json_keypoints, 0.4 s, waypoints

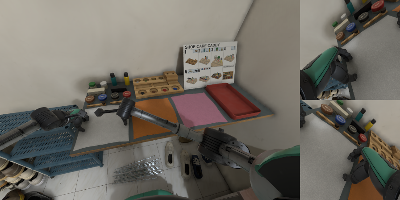R 488 33 15, 1 5 -100, 100 0 1, 50, tips 15 14 124, 24 79 125, 6 79 125, -10 40 67, -21 39 60. L 492 245 15, 0 -5 -100, -100 0 0, 50, tips 15 -14 124, 24 -80 125, 6 -79 125, -10 -41 66, -21 -39 60. Base. Head -12 42. Camera 97 -18 515, 70 -16 -69, -21 -98 1
{"right": {"points": [486.7, 27.1, 135.2, 452.3, 33.2, 15.1, 522.7, 33.3, 15.6], "thumb": [15.1, 13.9, 124.2], "index": [23.8, 79.4, 125.2], "middle": [6.4, 79.2, 125.0], "ring": [-9.7, 40.2, 66.6], "little": [-21.5, 39.0, 60.1]}, "left": {"points": [492.3, 251.5, 135.0, 457.1, 245.2, 15.2, 527.3, 244.9, 15.2], "thumb": [15.1, -14.0, 124.1], "index": [23.8, -79.7, 125.5], "middle": [6.3, -78.7, 124.8], "ring": [-9.7, -40.6, 66.2], "little": [-20.9, -38.6, 59.8]}, "base": [0.0, 0.0, 0.000], "head": [-0.212, 0.732]}

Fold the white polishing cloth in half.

{"right": {"points": [487.9, 27.3, 131.6, 457.4, 33.0, 11.9, 517.3, 33.3, 11.6], "thumb": [15.2, 19.9, 124.3], "index": [23.8, 71.0, 125.2], "middle": [6.5, 79.6, 124.9], "ring": [-9.6, 40.1, 66.5], "little": [-21.4, 39.0, 59.5]}, "left": {"points": [492.4, 251.6, 131.8, 463.1, 245.1, 12.1, 520.3, 244.8, 11.8], "thumb": [15.1, -21.0, 124.3], "index": [23.8, -71.2, 125.5], "middle": [6.4, -73.3, 124.9], "ring": [-9.7, -40.3, 65.6], "little": [-20.6, -38.5, 59.8]}, "base": [-0.2, -0.4, -0.001], "head": [-0.213, 0.732]}
